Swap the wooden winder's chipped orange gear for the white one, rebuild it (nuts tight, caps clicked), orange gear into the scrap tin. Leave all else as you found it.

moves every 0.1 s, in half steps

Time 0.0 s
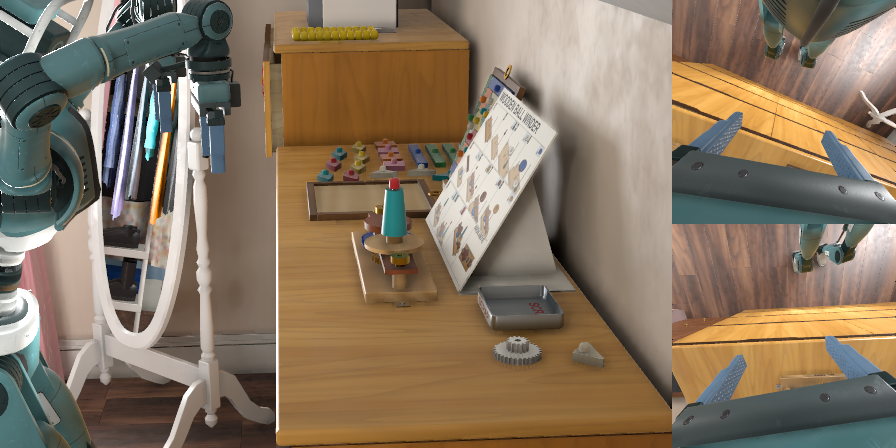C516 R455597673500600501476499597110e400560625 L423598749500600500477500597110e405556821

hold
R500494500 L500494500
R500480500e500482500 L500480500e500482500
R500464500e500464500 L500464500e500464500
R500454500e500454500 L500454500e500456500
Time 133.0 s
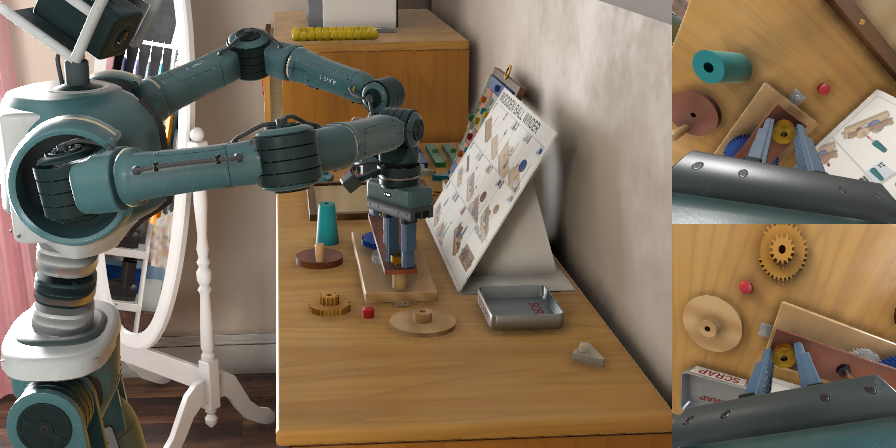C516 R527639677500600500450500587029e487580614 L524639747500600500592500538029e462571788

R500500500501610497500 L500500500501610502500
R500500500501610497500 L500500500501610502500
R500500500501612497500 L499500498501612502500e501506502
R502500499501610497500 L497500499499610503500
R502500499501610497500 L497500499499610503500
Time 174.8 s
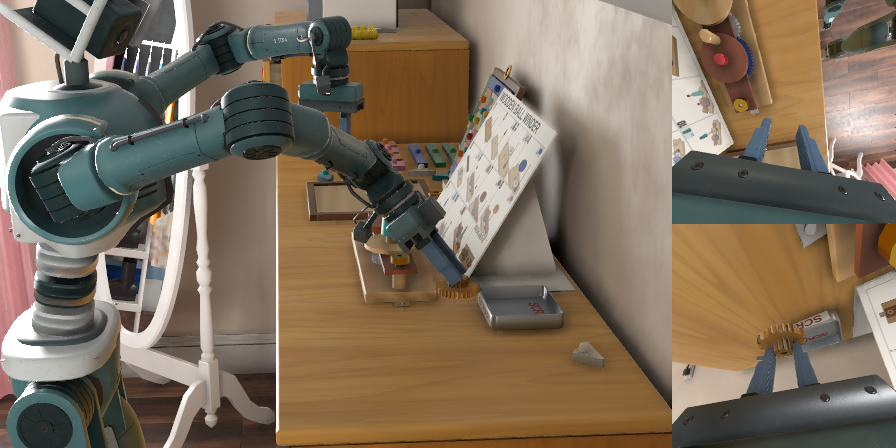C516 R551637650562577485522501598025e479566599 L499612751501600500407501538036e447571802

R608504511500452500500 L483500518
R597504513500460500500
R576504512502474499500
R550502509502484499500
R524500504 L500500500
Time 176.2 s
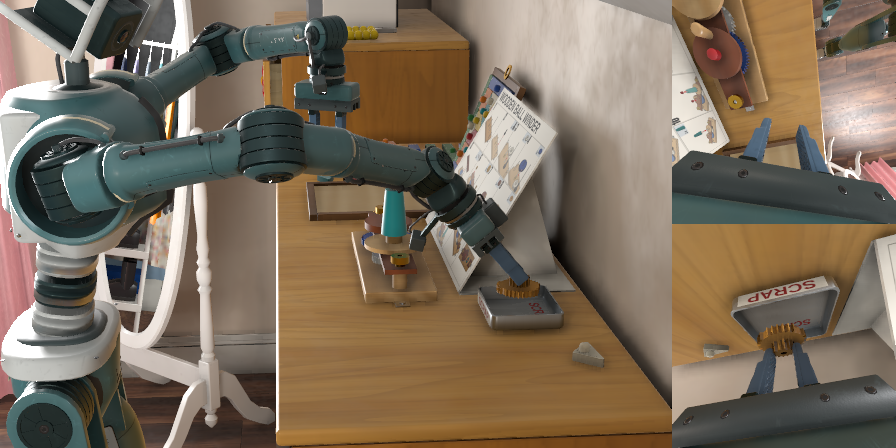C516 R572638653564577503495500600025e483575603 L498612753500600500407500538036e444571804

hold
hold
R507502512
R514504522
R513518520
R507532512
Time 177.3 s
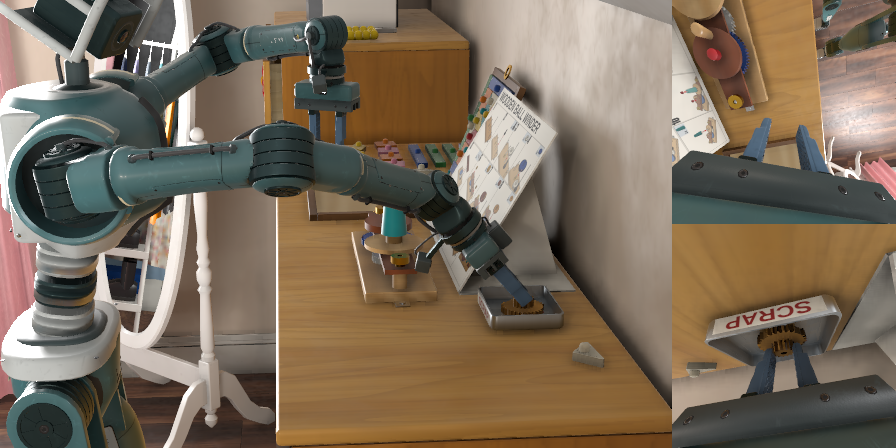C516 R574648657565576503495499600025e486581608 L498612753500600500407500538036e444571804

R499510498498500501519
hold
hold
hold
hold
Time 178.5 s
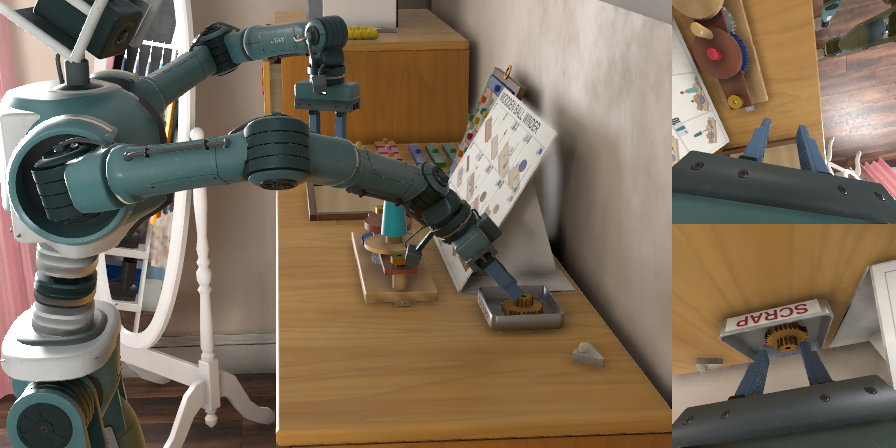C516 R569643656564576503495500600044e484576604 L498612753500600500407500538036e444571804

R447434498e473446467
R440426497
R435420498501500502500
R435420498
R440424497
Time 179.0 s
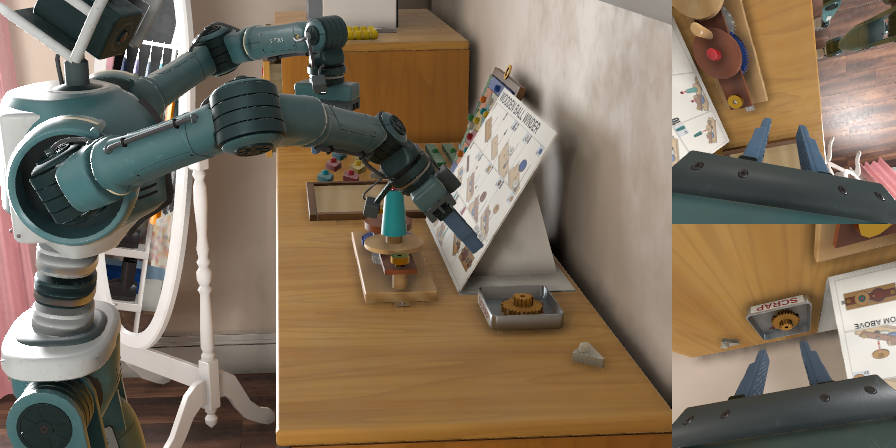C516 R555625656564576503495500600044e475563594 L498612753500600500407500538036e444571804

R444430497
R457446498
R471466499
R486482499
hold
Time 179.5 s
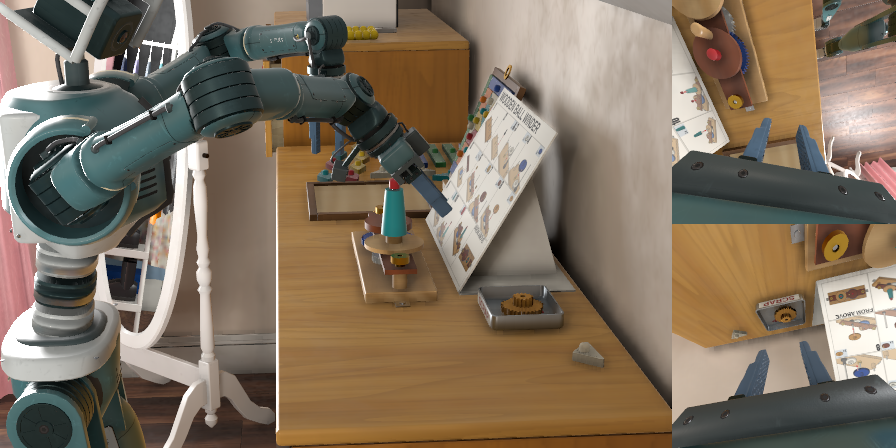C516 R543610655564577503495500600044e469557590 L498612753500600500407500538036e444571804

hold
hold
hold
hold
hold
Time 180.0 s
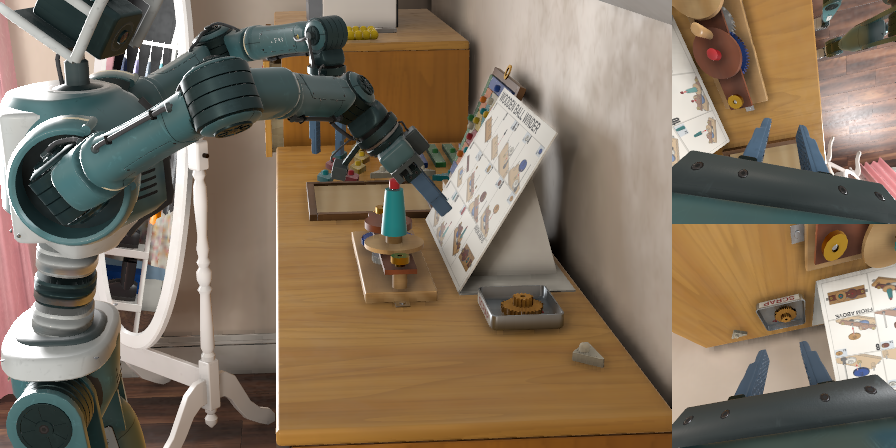C516 R543610655564577503495500600044e469556590 L498612753500600500407500538036e444571804

hold
hold
hold
hold
hold
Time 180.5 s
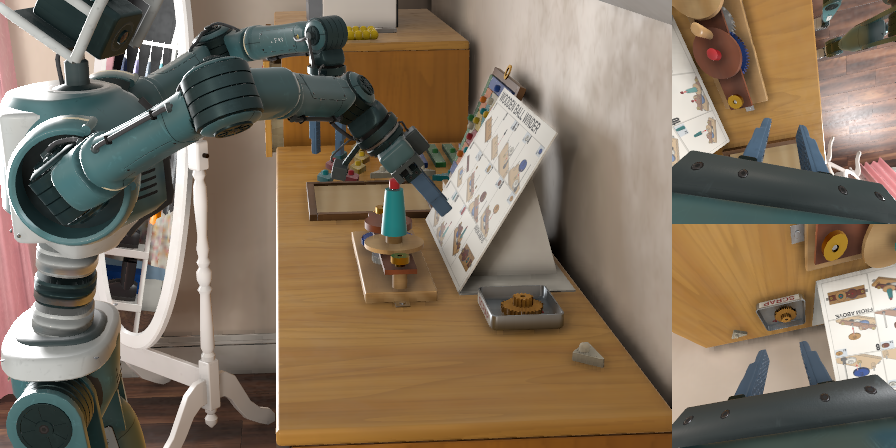C516 R543610655564577503495500600044e469556590 L498612753500600500407500538036e444571804

done
